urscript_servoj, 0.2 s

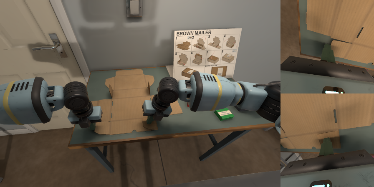R joints 101 35 -92 107 81 -70 72, 456 -81 20, 0 27 -96, 0 -96 -27, 0. L joints 112 40 -103 110 81 -79 72, 453 179 21, -1 5 -100, 1 -100 -5, 0. Torso joints 418. Base. Head -6 47. Camera 186 -9 505, 68 -7 -73, -11 -99 0
servoj([1.7660, 0.6133, -1.5974, 1.8712, 1.4121, -1.2138, 1.2548]) # right
rq_move(255) # right
servoj([1.9475, 0.6925, -1.8002, 1.9193, 1.4201, -1.3830, 1.2618]) # left
rq_move(255) # left
set_torso([0.418])
set_base([0.000, 0.000, 0.0000])
set_head([-0.1082, 0.8197])

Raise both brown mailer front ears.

servoj([1.7558, 0.6088, -1.6027, 1.8606, 1.4055, -1.2024, 1.2501]) # right
rq_move(254) # right
servoj([1.9519, 0.7417, -1.7428, 1.9416, 1.4801, -1.3398, 1.2185]) # left
rq_move(254) # left
set_base([0.000, 0.000, -0.0003])
